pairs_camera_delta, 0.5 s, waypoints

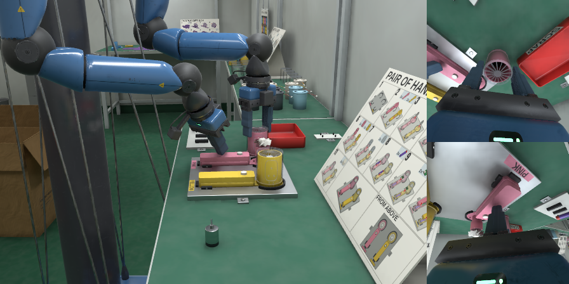R 21 16 1054, 38 69 61, -71 -21 67, 0. L 122 -34 1144, 2 95 32, 82 -20 54, 60. Base. Camera 1201, -2 -95 -31

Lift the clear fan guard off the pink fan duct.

R: position x=-1 y=+10 z=+2 rotation rx=-0.4 ry=-0.3 rz=+0.7 | L: position x=+1 y=+1 z=+0 rotation rx=+0.0 ry=+0.0 rz=+0.0 grip=+18 | base forward=+0 left=+0 turn_left=+0.0
